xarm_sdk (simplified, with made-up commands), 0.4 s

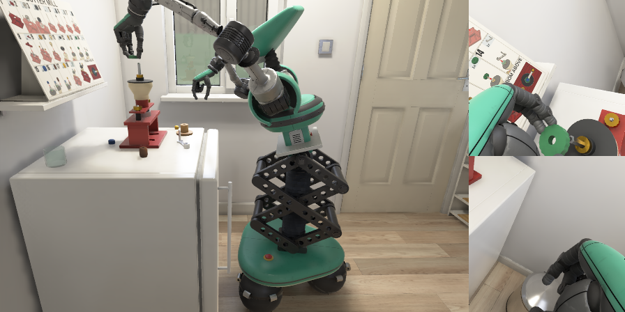R 459 -104 961, -2 15 -99, 98 20 1, 17, tips 15 24 124, 15 70 125, 7 43 74, -10 41 66, -21 39 60. L 589 292 1169, -1 0 -100, -89 46 1, 31, tips 15 -21 124, 24 -68 125, 6 -67 125, -10 -43 56, -22 -42 51. Base. Camera 56 1368 1219, 15 -93 -35, -99 -16 2
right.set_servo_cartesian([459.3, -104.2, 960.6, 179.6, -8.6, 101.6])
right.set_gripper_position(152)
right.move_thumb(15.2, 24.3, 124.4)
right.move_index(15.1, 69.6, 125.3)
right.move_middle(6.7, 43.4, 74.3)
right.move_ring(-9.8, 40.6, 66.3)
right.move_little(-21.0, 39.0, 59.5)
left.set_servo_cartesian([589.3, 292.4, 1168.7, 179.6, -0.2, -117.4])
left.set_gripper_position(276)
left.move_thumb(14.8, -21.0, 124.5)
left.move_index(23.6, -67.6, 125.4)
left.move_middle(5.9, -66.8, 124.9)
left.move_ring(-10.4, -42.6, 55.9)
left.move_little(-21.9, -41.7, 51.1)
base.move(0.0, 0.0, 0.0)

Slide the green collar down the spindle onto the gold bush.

right.set_servo_cartesian([459.1, -103.8, 960.5, 179.6, -8.6, 101.6])
right.set_gripper_position(149)
right.move_thumb(15.4, 24.5, 124.4)
right.move_index(14.6, 69.8, 125.4)
right.move_middle(6.6, 43.5, 74.5)
right.move_ring(-9.8, 40.7, 66.3)
right.move_little(-20.8, 38.9, 59.5)
left.set_servo_cartesian([594.9, 286.1, 1170.0, 180.0, -0.1, -117.4])
left.set_gripper_position(144)
left.move_thumb(15.8, -32.0, 122.5)
left.move_index(22.6, -61.1, 123.9)
left.move_middle(5.9, -62.4, 123.4)
left.move_ring(-10.6, -43.0, 55.7)
left.move_little(-21.5, -41.7, 51.1)
base.move(-0.2, 0.1, 0.0)
